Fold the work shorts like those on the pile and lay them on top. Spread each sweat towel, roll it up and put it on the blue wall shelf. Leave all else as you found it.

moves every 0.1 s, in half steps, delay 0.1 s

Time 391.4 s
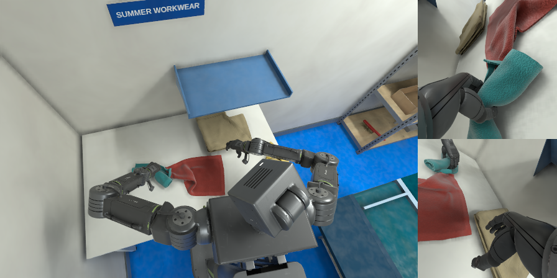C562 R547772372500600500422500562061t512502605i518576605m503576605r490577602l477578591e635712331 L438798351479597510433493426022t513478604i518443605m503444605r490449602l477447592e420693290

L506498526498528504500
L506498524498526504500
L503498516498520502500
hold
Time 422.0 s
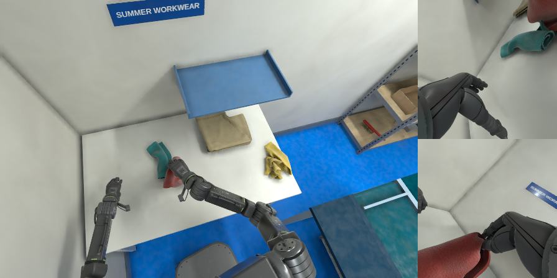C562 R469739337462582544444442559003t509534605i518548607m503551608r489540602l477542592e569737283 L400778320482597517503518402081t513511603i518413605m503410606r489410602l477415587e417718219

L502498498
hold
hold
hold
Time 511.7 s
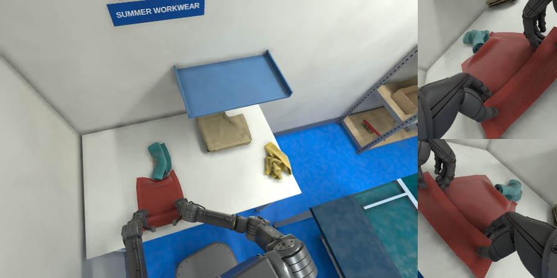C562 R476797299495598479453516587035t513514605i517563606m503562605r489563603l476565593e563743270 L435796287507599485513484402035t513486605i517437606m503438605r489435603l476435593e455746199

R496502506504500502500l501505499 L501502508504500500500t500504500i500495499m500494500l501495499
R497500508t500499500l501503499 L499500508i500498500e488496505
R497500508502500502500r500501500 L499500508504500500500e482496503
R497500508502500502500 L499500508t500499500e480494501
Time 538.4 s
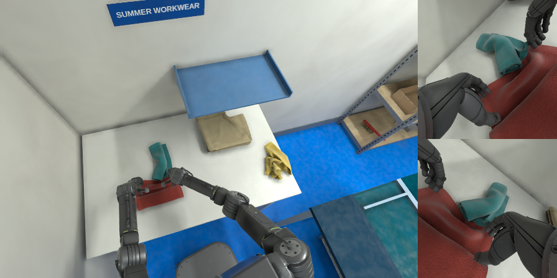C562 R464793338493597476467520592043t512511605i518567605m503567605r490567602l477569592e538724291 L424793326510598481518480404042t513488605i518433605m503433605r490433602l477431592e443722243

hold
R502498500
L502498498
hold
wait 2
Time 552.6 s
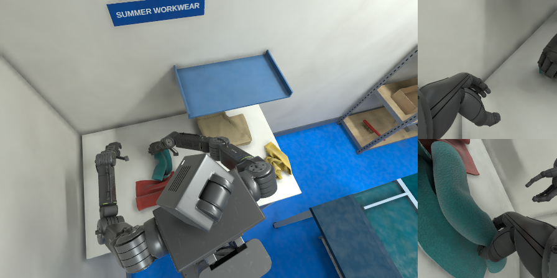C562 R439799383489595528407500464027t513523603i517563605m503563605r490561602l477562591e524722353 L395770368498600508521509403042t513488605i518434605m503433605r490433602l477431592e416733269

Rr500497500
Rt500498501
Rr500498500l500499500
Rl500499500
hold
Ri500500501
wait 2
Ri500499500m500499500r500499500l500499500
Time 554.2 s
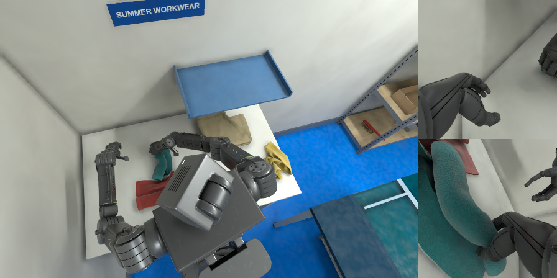C562 R440799384489595528406499467028t513520604i517562605m503561605r489556602l476558592e526722354 L395770368498600508521509403042t513488605i518434605m503433605r490433602l477431592e416733269

R531496512492522507500e535500516
R531496512492522507500
R531496512494522506500
R531496510494522506500
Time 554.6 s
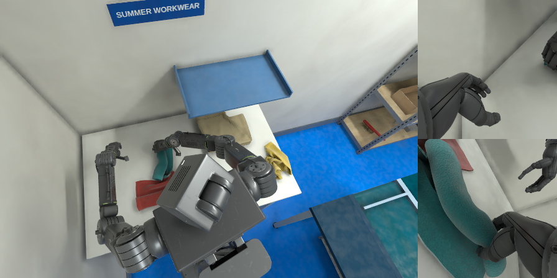C562 R445798386489596525402495479028t513520604i517562605m503561605r490556602l476558592e533722356 L395770368498600508521509403042t513488605i518434605m503433605r490433602l477431592e416733269

R531496508494522506500
R533496508493524509500
R532496506493524509500
R530496506495522508500
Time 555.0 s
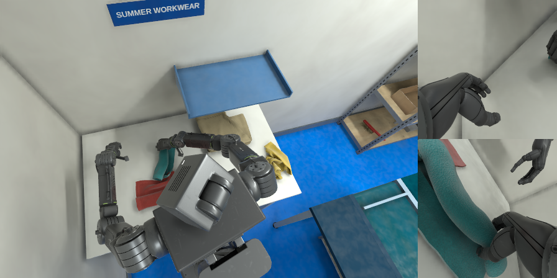C562 R450798388489597523401490492028t513520604i517562605m503561605r490556602l476558592e540723357 L395770368498600508521509403042t513488605i518434605m503433605r490433602l477431592e416733269

R530496504494522506500
R530496504494522506500
R532498502495522508500
R532498502497522508500
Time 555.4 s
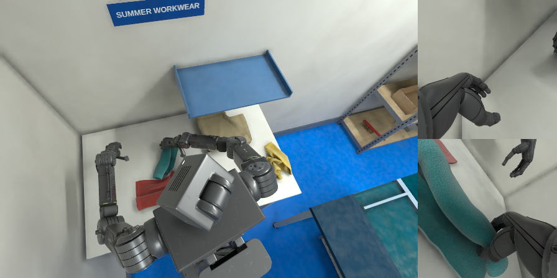C562 R454798389488597521401486505028t513520604i517562605m503561605r490556602l476558592e546726355 L395770368498600508521509403042t513488605i518434605m503433605r490433602l477431592e416733269

R532498502497522508500
R532496500497522508500
R532498500497522508500
R532498498497522508500
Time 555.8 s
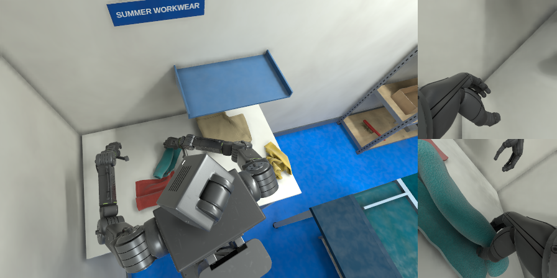C562 R459798389486597521403482518028t513520604i517562605m503561605r490556602l476558592e553731351 L395770368498600508521509403042t513488605i518434605m503433605r490433602l477431592e416733269

R532498498497522508500
R532498498499522510500
R528498498499518508500
R520498499500512506500
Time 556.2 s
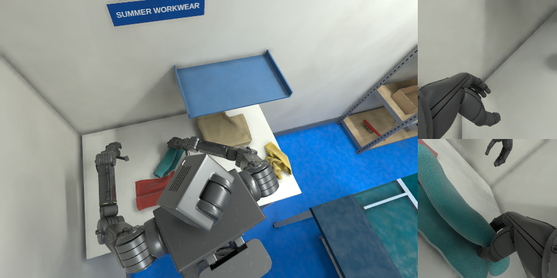C562 R464798389483596521407478530028t513520604i517562605m503561605r490556602l476558592e558735344 L395770368498600508521509403042t513488605i518434605m503433605r490433602l477431592e416733269

R510500497500506502500
hold
hold
hold
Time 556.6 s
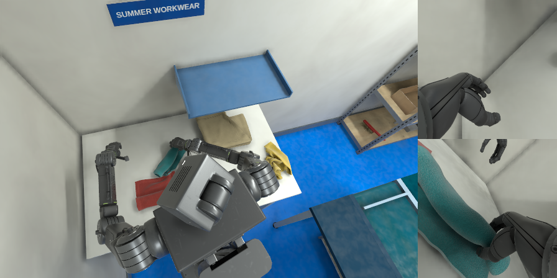C562 R466798389483596521409476534028t513520604i517562605m503561605r490556602l476558592e559736343 L395770368498600508521509403042t513488605i518434605m503433605r490433602l477431592e416733269

hold
R506498500500504502500
R514498499500510504500
R522498498498516506500
R530498496499522508500
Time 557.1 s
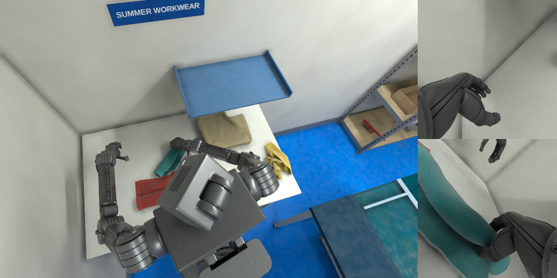C562 R467798389482596522410475537028t513520604i517562605m503561605r490556602l476558592e560737340 L395770368498600508521509403042t513488605i518434605m503433605r490433602l477431592e416733269

R534498496499526510500
R534500496499528510500
R534500494501528510500
R534500494501528510500
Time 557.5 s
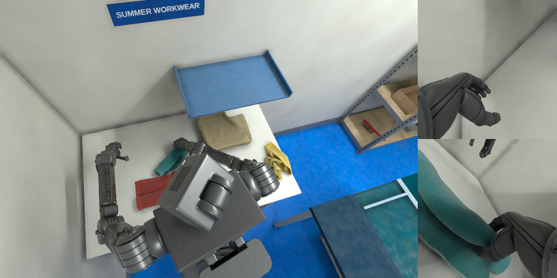C562 R472797389480595523418471549028t513520604i517562605m503561605r490556602l476558592e562742330 L395770368498600508521509403042t513488605i518434605m503433605r490433602l477431592e416733269

R533500490501528510500
R535500489501528510500
R535500485501528510500
R533500486503528510500
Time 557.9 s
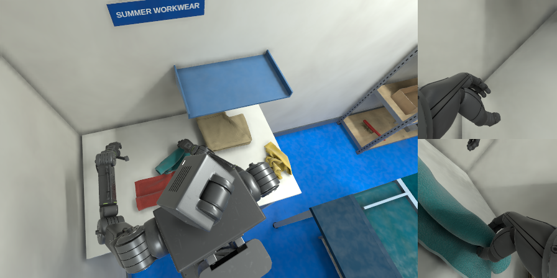C562 R477797387479594526429466561028t513520604i517562605m503561605r490556602l476558592e562746318 L395770368498600508521509403042t513488605i518434605m503433605r490433602l477431592e416733269

R533500484503528510500
R531500482503528510500
R531500480503528508500
R527500480502528506500
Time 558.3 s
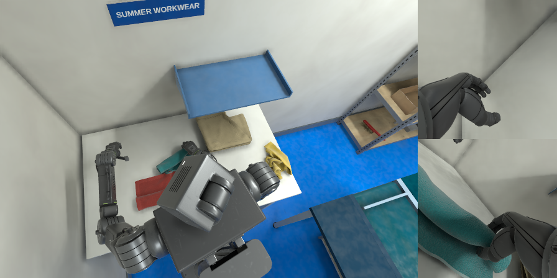C562 R482797385478592531441462571028t513520604i517562605m503561605r490556602l476558592e559748304 L395770368498600508521509403042t513488605i518434605m503433605r490433602l477431592e416733269

R527502480504530506500
R522502478504530504500e448496424
R519502481504526504500
R515502485502520502500
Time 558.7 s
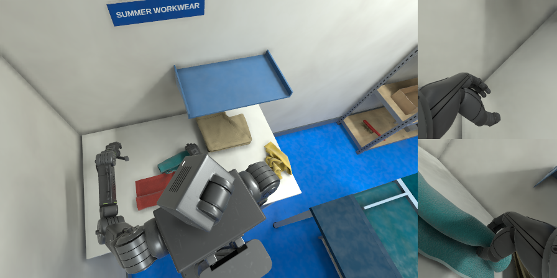C562 R486798382480591536455459579028t513520604i517562605m503561605r490556602l476558592e551748291 L395770368498600508521509403042t513488605i518434605m503433605r490433602l477431592e416733269

R509500489
R506500494
hold
hold
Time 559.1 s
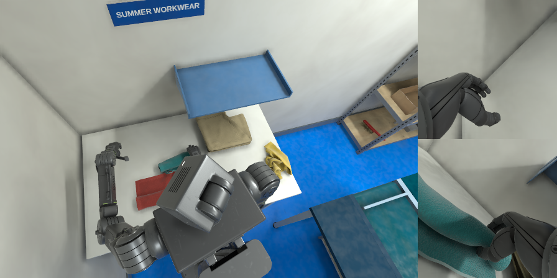C562 R488798381482591538461458582028t513521604i517562605m503561605r490556602l476558592e548747288 L395770368498600508521509403042t513488605i518434605m503433605r490433602l477431592e416733269

hold
hold
R502500500
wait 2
R504500496498500500500t499498500i500501500m500502500r500502500l500502501e509502507
R505502492494500498500t499490501i500508501m500509501r500511501l500508501e517502509
R505502490492500497500t499481501i500515501m500517501r500521500l499519499e523502512
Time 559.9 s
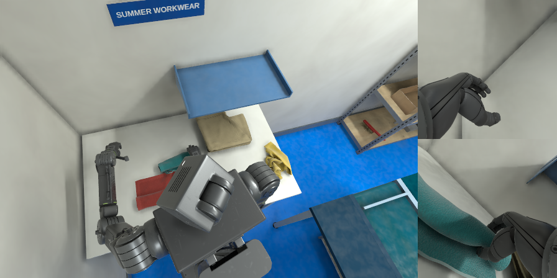C562 R488798380482591537461459582033t513519605i517565606m503564605r489560603l476561593e550747288 L395770368498600508521509403042t513488605i518434605m503433605r490433602l477431592e416733269

R505500490490502495500t500479500i500516500m500517500r500518500l499520497e523502516
R505502490490502495500t500478499i500510499r500514499l501513496e523504518
R505504490490502495500t501478498l501506498e521504519
R507506491490500495500t501479497l501502499e521502519
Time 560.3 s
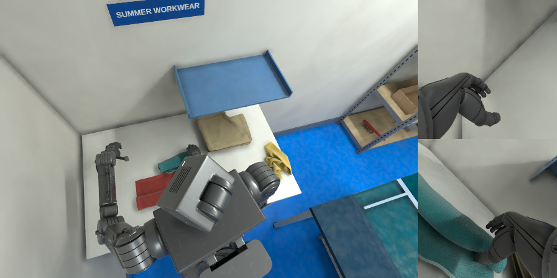C562 R488797379485594532460465585061t512506606i518580606m503580605r489580602l476581589e554747291 L395770368498600508521509403042t513488605i518434605m503433605r490433602l477431592e416733269

R507506491490500495500t501480496e520502521
R507506491490500497500t501482495e520500521
R507506489490502497500e519502519
R505506490490502497500t501490497e517500519
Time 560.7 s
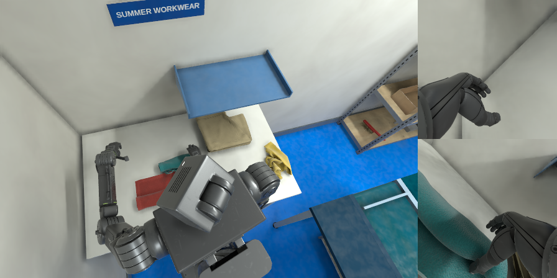C562 R489797377488596526460472587077t513491603i518581606m503580605r489581602l477582589e557748294 L395770368498600508521509403042t513488605i518434605m503433605r490433602l477431592e416733269

R505502490490500495500t501495498e518500521
R505500492492500495500t501498500e516500523
R504496494492500497500t501502500e516500525
R502486498492502497500t500504501
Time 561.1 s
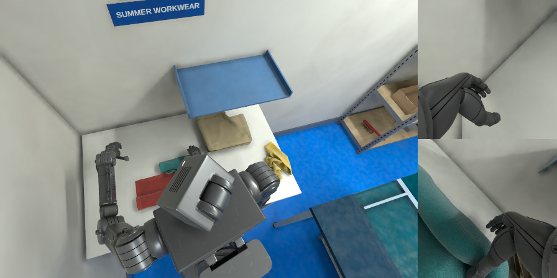C562 R490798376491597520459478589080t514488602i518581606m503580605r489581602l477582589e560748298 L395770368498600508521509403042t513488605i518434605m503433605r490433602l477431592e416733269

R502472500490500497500t500506501e517498535
R498454500486500495500t499507502e522496549
R494440498482500495500t499506502e520494561
R481436491480498497500e504496554
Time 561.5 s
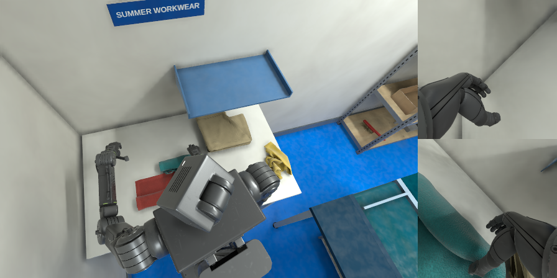C562 R489792376494599513459485590073t513495604i518581606m503580605r489581602l477582589e563747304 L395770368498600508521509403042t513488605i518434605m503433605r490433602l477431592e416733269

R471440486480498499500e485500541
R467452482482498499500e481500537
R469466484486500501500t500501500e485498539
R479480489492500501500e492496531
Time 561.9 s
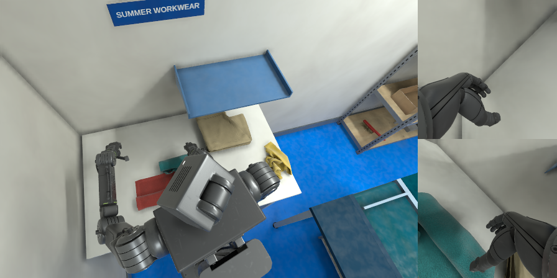C562 R484783373494600503459495591071t513497605i518581606m503580605r489581602l477582589e561747311 L395770368498600508521509403042t513488605i518434605m503433605r490433602l477431592e416733269

hold
hold
R502498498
hold
hold
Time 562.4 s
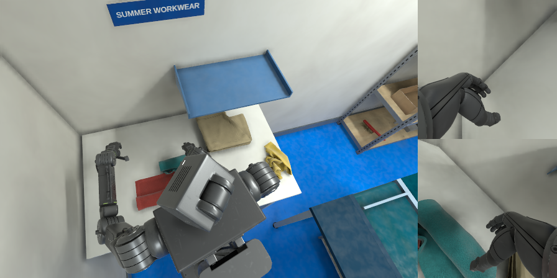C562 R483782372494600501459496591070t513498605i518581606m503580605r489581602l477582589e561747313 L395770368498600508521509403042t513488605i518434605m503433605r490433602l477431592e416733269

B496501499
B485503498
B470507496
B457510494
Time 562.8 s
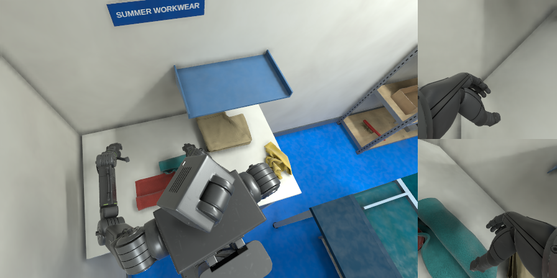C562 R485783368494600500459497591070t513498605i518581606m503580605r489581602l477582589e563747306 L397771364498600508520508402042t513488605i518434605m503433605r490433602l477431592e418733263

B450512492
B448512492
B451511493
B461509494
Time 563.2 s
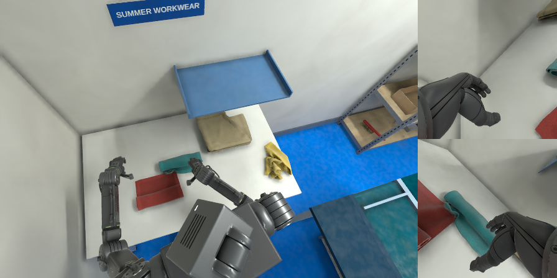C562 R494782344494600502461496592070t513498605i518581606m503580605r489581602l477582589e570747283 L406770342498600509518509402042t513488605i518434605m503433605r490433602l477431592e424733243

B475506496
B490502498
hold
hold
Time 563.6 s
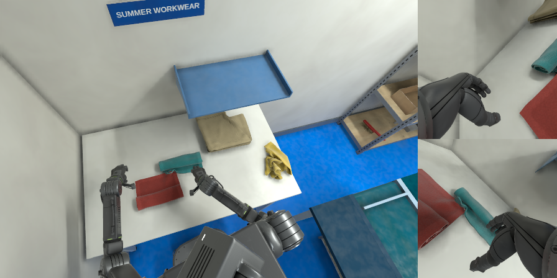C562 R496782338494600502462496593070t513498605i518581606m503580605r489581602l477582589e572747276 L408770337498600509517509402042t513488605i518434605m503433605r490433602l477431592e426733238

hold
hold
hold
hold
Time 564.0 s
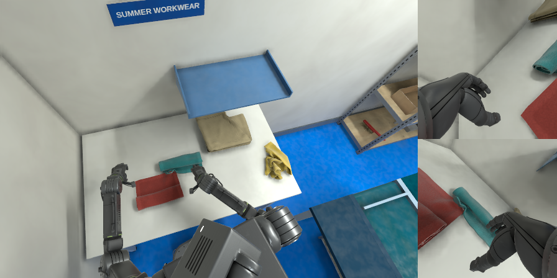C562 R496782339494600501462496592070t513498605i518581606m503580605r489581602l477582589e572747276 L408770338498600509517509402042t513488605i518434605m503433605r490433602l477431592e426733238

hold
hold
hold
hold
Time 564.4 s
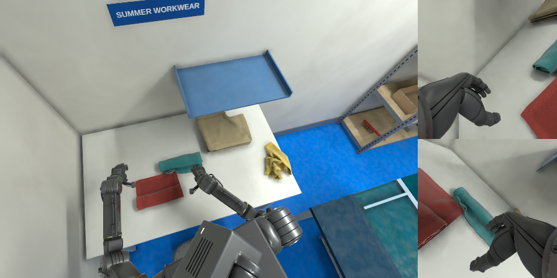C562 R496782339494600501462497593070t513498605i518581606m503580605r489581602l477582589e572747276 L408771338498600508517509402042t513488605i518434605m503433605r490433602l477431592e426733238

hold
R495498492t500505500i500495500m500494500r500495500l500498501 L507498487
R487500487t500511500i500490500m500489500r500489500l500494503 L515498479
R474500476t500511500i500489500m500488500r500488500l500492503e488502503 L525500462
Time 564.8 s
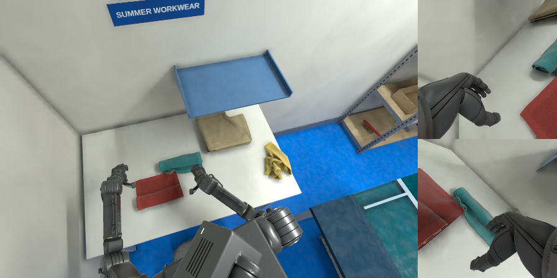C562 R496782338494600501462496592060t513503605i517575606m503575605r489576602l477579590e571747276 L409770337498600509517509402042t513488605i518434605m503433605r490433602l477431592e426733236

R466498468500498502500t500502500i500500499m500499500r500494500l500493502e489500511 L532502450498500498500
R459498463t500511499i500495499m500497499r500496500l500493500e484500507 L538504441
R459500461t500503500i500496500m500497500l500496500e478502498 L540506439498502496500
R459502459498498502500t500503500r500498500l500498500 L540508439
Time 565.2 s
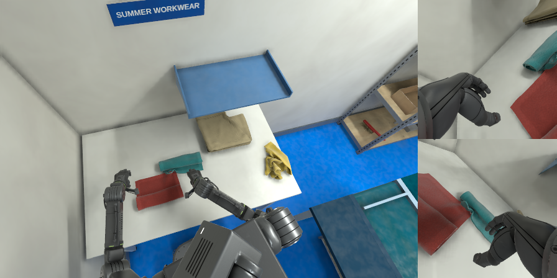C562 R489782332493600501461496592043t513513604i517568605m503569605r489568602l477570592e569747276 L414771328499600508517508402042t513488605i518434605m503433605r490433602l477431592e427736228

R459502461t500508499i500494500m500497500 L540510439
R457502461t500499500i500499500m500499500 L540514441
R459502461498498502500t500498500 L540516441498502498500
R459504461i500502500 L540520443498502496500
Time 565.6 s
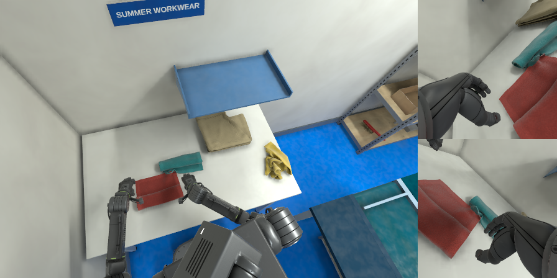C562 R482783326493600500461497592040t513513604i517566605m503566605r489568602l477569592e564748273 L421773318500600507517507402042t513488605i518434605m503433605r490433602l477431592e429738218

R459504461 L538524443
R459508461500498504500 L536528445498502496500
R461510461 L534534445498502496500
R465516462498496504500 L530540450498502496500
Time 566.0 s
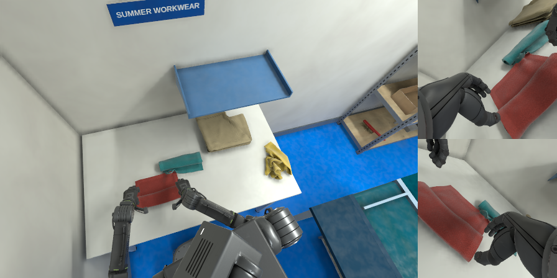C562 R475784320491600500460496592042t513512604i517566605m503566605r489568602l477569592e559748270 L427778309502600506516506401042t513488605i518434605m503433605r490433602l477431592e431738209

R471524464498496506500 L527548456498502496500
R484536473505498508500e501500490 L522556466502502498500
R493544482511498507500e514500501 L514564477506502500500
R501552490515500507500e521500513 L509568485512500501500
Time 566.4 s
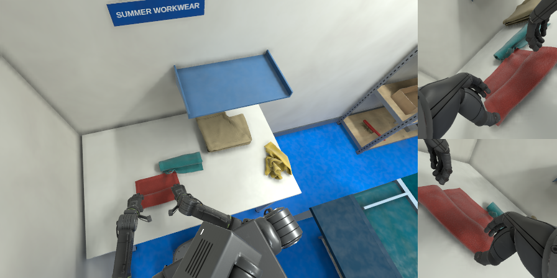C562 R471789315488599502459493591042t513512604i517566605m503566605r489568602l477569592e558748268 L430787303504600507515506401042t513488605i518434605m503433605r490433602l477431592e434739203

R504554494517500509500e519500509 L505568492518500501500
R506548498517500509500 L504560494520500503500
R504538498515500507500 L504546494518500503500
L504528496512500503500
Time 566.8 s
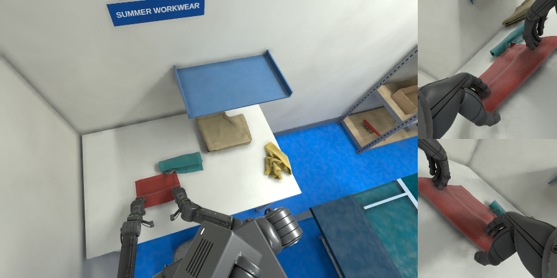C562 R471797315484598511459483590042t513512604i517567605m503566605r489567602l477569592e560748269 L430797302503599517515516402042t513488605i518434605m503433605r490433602l477431592e438740200

R502510498
R502504498
hold
hold
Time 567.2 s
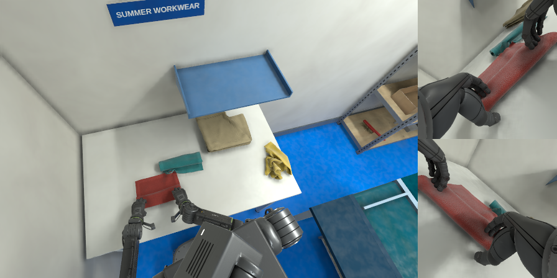C562 R471799315483598513459481589042t513512604i517567605m503567605r489568602l477569592e560748268 L431799302502598520514519403042t513488605i518433605m503433605r490433602l477431592e439740200

hold
R500500504t500505500i500495500m500495500r500495500l500497500 L500498504t500495500i500505500m500505500r500505500l500505500
R499498508 L501498508
R497498510t500505500i500495500m500495500r500495500l500497500 L499498510t500495500i500505500m500505500r500505500l500504500
R497498508t500504500i500495500m500495500r500495500l500497500 L501498510t500495500i500505500m500505500r500505500l500505500
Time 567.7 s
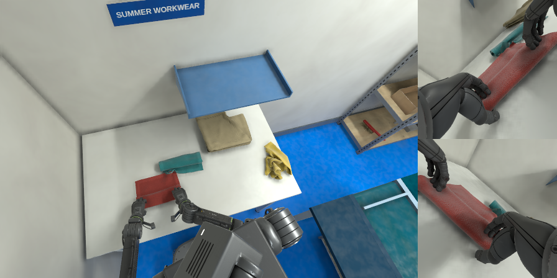C562 R470798316483598513460481589034t513516605i517562605m503562605r490563602l477566592e560748269 L430799303502598520514519403034t513484605i518438605m503437605r490437602l477436592e439740201

R499498508t500504500i500495500m500495500r500495500l500497500 L501498508t500495500i500505500m500505500r500505500l500505500
R499498508t500504500i500495500m500496500r500495500l500497500 L501498508t500495500i500505500m500505500r500504500l500505500
R498500506t500504500i500495500m500496500r500495500l500497500 L501498508t500495500i500505500m500505500r500505500l500505500
R498500506t500504500i500495500m500496500r500495500l500496500 L501498508t500495500i500505500m500505500r500504500l500505500
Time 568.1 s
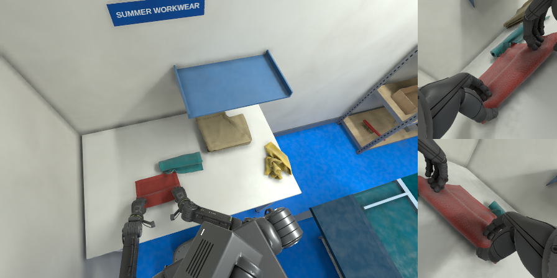C562 R470798317483598513459481589023t513521605i517556605m503557605r490557602l477563592e559748270 L430798305502598520514519403022t513478605i518444605m504443605r490443602l477442592e439740202

R498498506t500504500i500495500m500496501r500495500l500496500 L500498506t500495500i500505500m500505500r500504500l500505500
R498498506t500505500i500495500m500496501r500495500l500496500 L500498506t500495500i500505500m500505500r500504500l500505500
Ri500495500m500496500r500495500l500495500 L500498504t500494500i500505500m500505500r499504500l500505500
Rt500506500i500494500m500495500r500494500l500494500 Lt500494500i500506500m500505500r499504500l500505500
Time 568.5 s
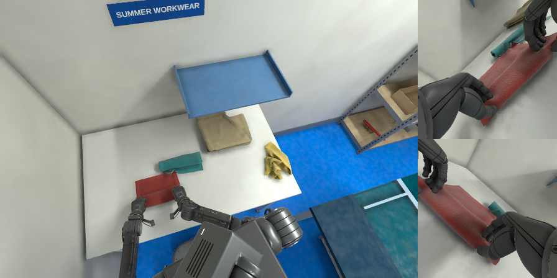C562 R469798318483598513459481589015t513524605i517552606m503552605r490552602l476557592e559748270 L430798306502598520514519403013t513474605i518449606m503448606r490448602l477448592e438741203

Rt499506500i500494500m500494500r500494500l501494500 Lt500493499i500506499m500506499r500505500l500506500
Rt499507500i500493500r500494499l501493500 Lt500491499i500507499m500506499r500505500l500506500
Rt499508499i500492499m500494499r500493499l500494500 Lt500491499i500507499m500506499r500505500l501506500
Rt499510499i500491498m500493499r500494499l500494499 Lt501491499i500507499m500506500r500505500l501506500
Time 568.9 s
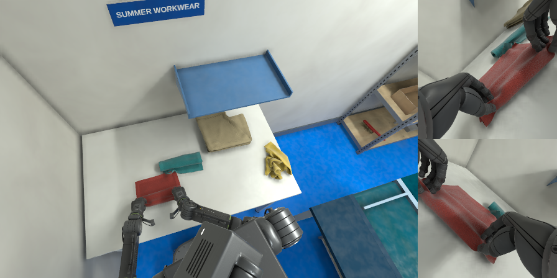C562 R469798318483598513459481589007t513527606i518547607m503547606r489546602l477549592e559748270 L430798306502598520514519403005t512470606i518453606m503453606r489453602l476456592e438741203

Ri500493498m500494499r500495500l500494499 Lt501497499i499508499r500505500
Rt499505498i500496498m500493499r500495500l500494500 Li499508498m500507499r500506500
Rm500493499r500495500l500495500 Lt501490497i499504498m500503498r500506500
Rt500515496i499492497m501497498l500496500 Lt502482496i499505498m500503498
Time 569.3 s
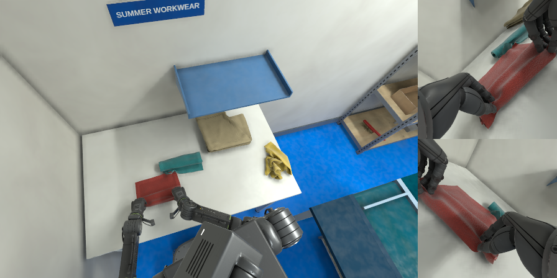C562 R469798318483598513459481589004t513526606i518544606m503542606r489541603l476542592e558748270 L430798306502598520514519403004t512473606i518457606m503456606r489459603l477460592e438741203

Rt501522494i499491497m501497497 Lt502476493i499508497m501504497
Rt501527492i499490496m501497497 Lt503475491i499509496m501505497
Lt503475492i499510496
R502500500498500500500 L500500500
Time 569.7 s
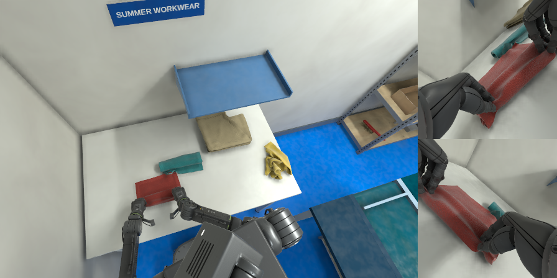C562 R469798318483598513459481589002t514529606i519544606m504542605r489540603l476540592e559748270 L430798306502598520514519403002t512470606i517456606m504456605r489459603l477460592e438741203

R502498502496500498500 L500496500496500498500m500505498
R500494504490502497500 L500492504490498499500
R500488506485504493500m500495498 L498486506482498497500m500506498
R499484510481506493500 L497482512478498498500r501502499
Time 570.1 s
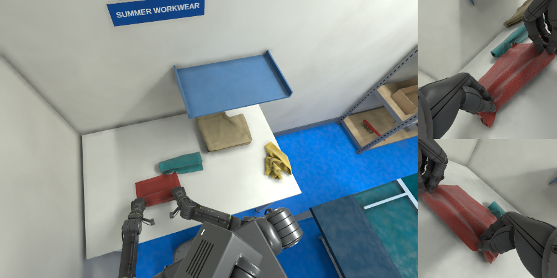C562 R469797318485598508460486591001t514530606i519544606m504543605r489539603l476540592e558748271 L430797306503599515515514402001t511470607i517456606m504456606r489460603l477460592e438741205

R497482512479506491500 L497480514478498496500i500511496
R497482514477506492500 L497480516478498496500
R495480516477506492500 L497480518476498496500
R495480520477506492500 L498482522476500496500t502475491
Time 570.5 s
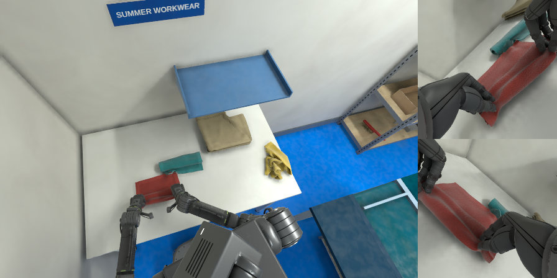C562 R469794320490599497463499593001t514530606i519544606m503542605r489538603l476540592e554747274 L429794308505600501516501401001t512470607i519457606m504457606r490461603l477460592e435741211

R496482524477504494500 L496480526476500496500m500506497
R494482529475504494500 L492482533476500496500
R493482537476502496500 L489480539477500494500
R489484543476502498500e470484554 L487484547477500494500
